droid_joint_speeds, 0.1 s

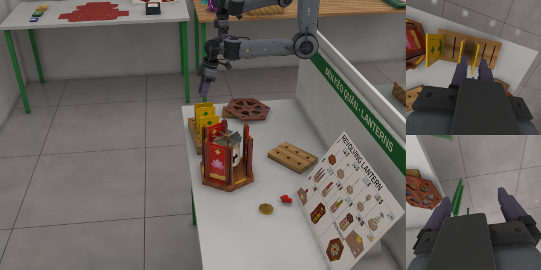R joints -23 17 -15 121 67 -100 -46, 259 -293 267, 0 0 -100, 0 -100 0, 94. L joints -6 10 -10 100 -19 -78 37, 435 211 231, 26 2 -97, 9 -100 0, 25. Torso joints 745. Base. Camera 647 1874 1080, -11 -84 -54, -99 14 -2

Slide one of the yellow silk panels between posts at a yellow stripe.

[0.00, 0.00, 0.00, 0.00, 0.00, 0.00, 0.00, 0.00, 0.00, 0.00, -0.01, -0.01, 0.01, 0.01, 0.00, 0.73, 0.000, -0.031, 0.011, -0.11]
